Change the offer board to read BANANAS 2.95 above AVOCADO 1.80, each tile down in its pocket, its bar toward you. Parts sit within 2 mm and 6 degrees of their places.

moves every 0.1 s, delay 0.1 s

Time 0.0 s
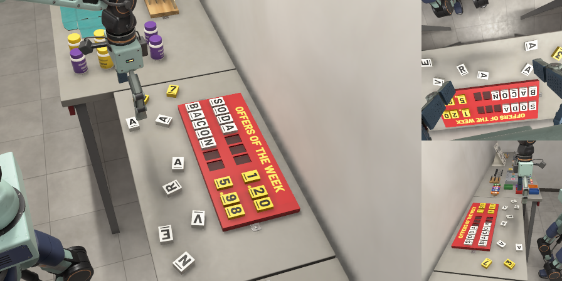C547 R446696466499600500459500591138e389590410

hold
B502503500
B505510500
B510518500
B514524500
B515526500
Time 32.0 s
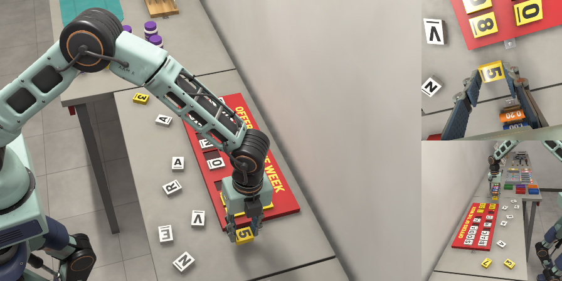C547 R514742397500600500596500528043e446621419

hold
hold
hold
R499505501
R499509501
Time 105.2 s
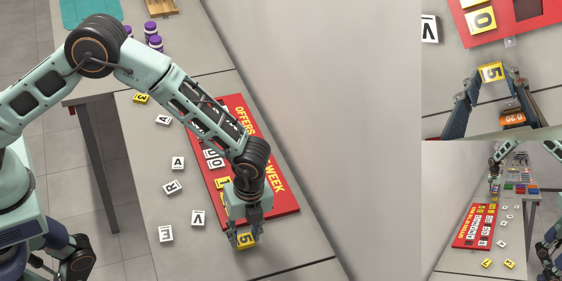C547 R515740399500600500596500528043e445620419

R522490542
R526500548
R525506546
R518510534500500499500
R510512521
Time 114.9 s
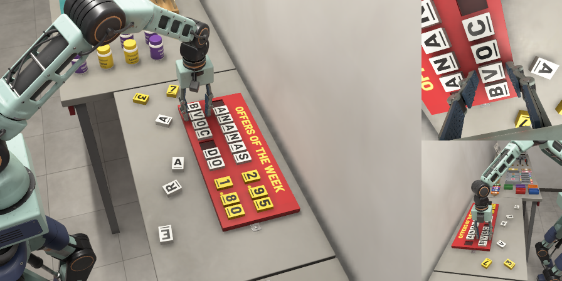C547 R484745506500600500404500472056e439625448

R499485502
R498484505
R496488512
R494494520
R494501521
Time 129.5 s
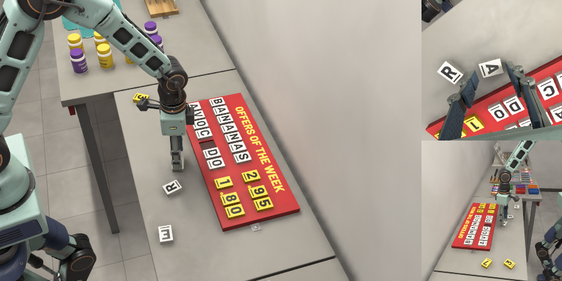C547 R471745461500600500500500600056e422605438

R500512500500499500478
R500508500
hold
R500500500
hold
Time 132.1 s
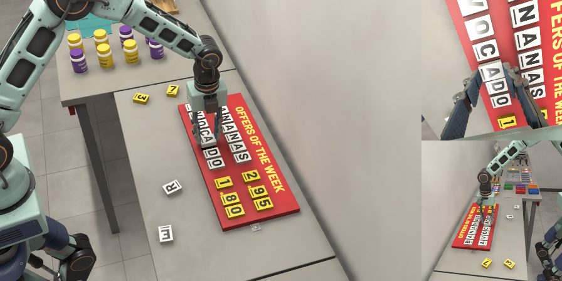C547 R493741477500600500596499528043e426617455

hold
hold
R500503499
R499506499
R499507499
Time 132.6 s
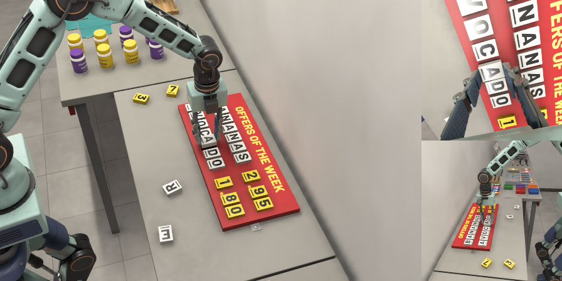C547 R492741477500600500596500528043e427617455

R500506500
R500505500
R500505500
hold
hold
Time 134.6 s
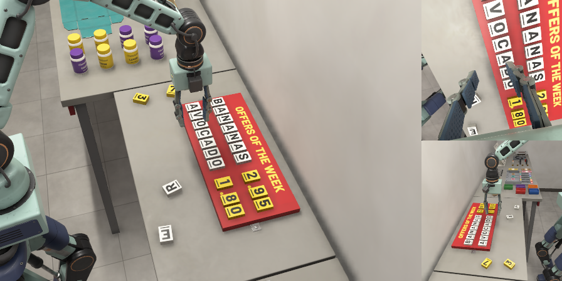C547 R479718476501600500596499528056e409602446

R459473499
R463478499
R473485499
R484492499
R493497500
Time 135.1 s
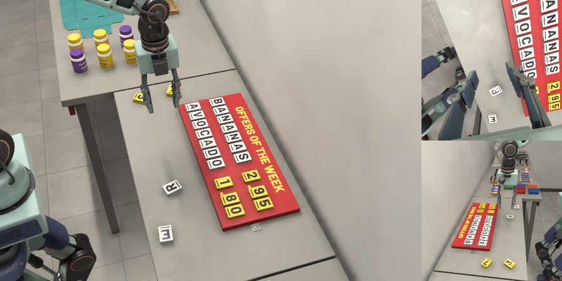C547 R462707475501600500596499528056e396593436

R498499501500500501500
hold
hold
hold
hold
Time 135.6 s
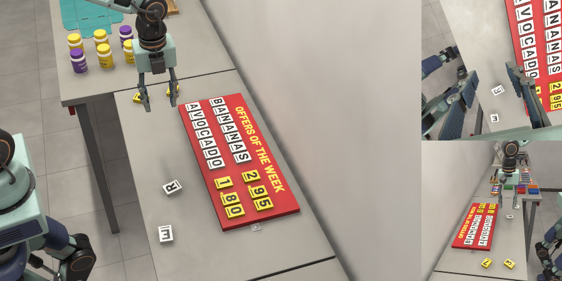C547 R462707476500600500596500528056e396593436

hold
hold
hold
hold
hold
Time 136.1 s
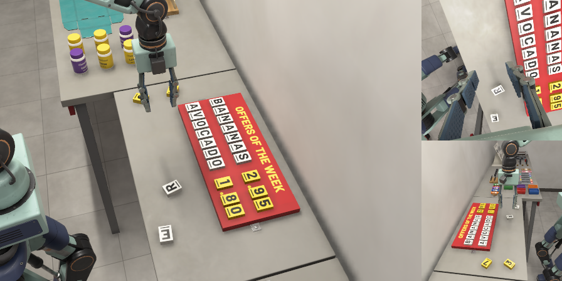C547 R462707476500600500596500528056e396593436

done
